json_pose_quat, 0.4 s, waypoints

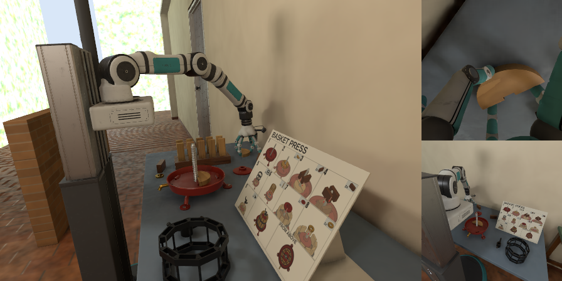R 670 348 22, 6 -1 -100, -99 13 -6, 86, tips 0 -7 147, 110 -36 130, 42 60 146, -42 60 146, -110 -36 130. Base. Camera 178 -1004 470, 19 95 -26, 97 -21 -7
{"arm": {"position": [0.670, 0.348, 0.022], "rotation": [0.019, -0.659, 0.752, -0.025], "gripper": 0.086, "thumb": [0.000, -0.007, 0.147], "index": [0.110, -0.036, 0.130], "middle": [0.042, 0.060, 0.146], "ring": [-0.042, 0.060, 0.146], "little": [-0.110, -0.036, 0.130]}, "base": [0.000, 0.000, 0.000]}

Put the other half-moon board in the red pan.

{"arm": {"position": [0.669, 0.348, 0.037], "rotation": [0.021, -0.655, 0.755, -0.021], "gripper": 0.071, "thumb": [0.000, 0.006, 0.137], "index": [0.112, -0.037, 0.129], "middle": [0.038, 0.045, 0.147], "ring": [-0.037, 0.045, 0.147], "little": [-0.111, -0.036, 0.129]}}
